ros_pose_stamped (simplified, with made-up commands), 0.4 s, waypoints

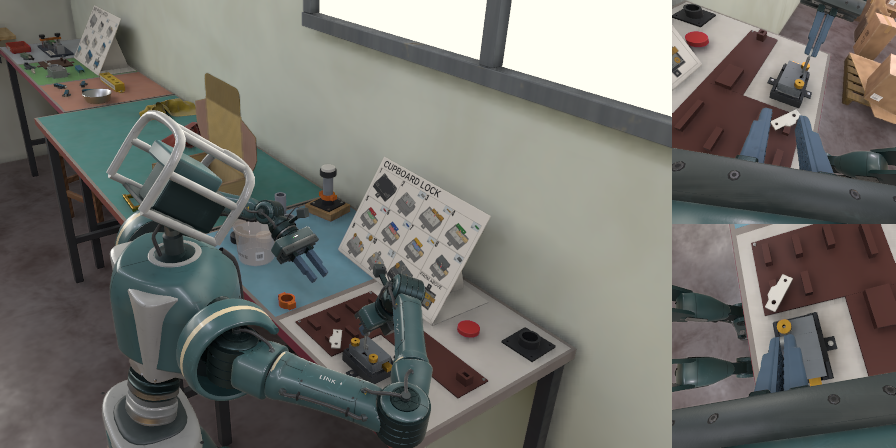R 412 -116 122, -4 57 -82, 100 6 0, 3. L 402 92 154, 21 -84 -50, -97 -25 1, 27. Base. Camera -264 -1075 1024, 46 75 -48, 86 -51 2
right_pose: {position: {x: 0.4120, y: -0.1157, z: 0.1216}, orientation: {x: -0.653, y: -0.695, z: -0.205, w: 0.221}}
right_gripper: {position: 0.0033}
left_pose: {position: {x: 0.4017, y: 0.0919, z: 0.1545}, orientation: {x: 0.685, y: -0.529, z: 0.394, w: 0.309}}
left_gripper: {position: 0.0275}
base: {forward: 0.0000, left: 0.0000, turn_left: 0.000}

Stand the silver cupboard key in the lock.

right_pose: {position: {x: 0.4107, y: -0.1149, z: 0.1157}, orientation: {x: -0.653, y: -0.695, z: -0.205, w: 0.222}}
right_gripper: {position: 0.0001}
left_pose: {position: {x: 0.4018, y: 0.0920, z: 0.1546}, orientation: {x: 0.685, y: -0.529, z: 0.394, w: 0.309}}
base: {forward: -0.0002, left: 0.0000, turn_left: 0.000}
